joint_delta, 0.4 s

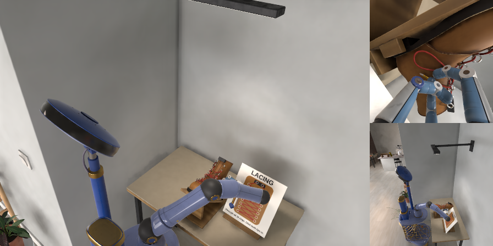R joints 40 46 8 79 51 102 -132, 518 -77 965, 1 95 -31, 2 31 95, 19, tips 0 28 100, 11 6 133, -10 6 132. Torso joints 432. Base. Camera -517 -618 2174, 65 50 -57, 62 -79 2

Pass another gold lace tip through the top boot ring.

R498514501470502509514499t500499498i500500500m500500500
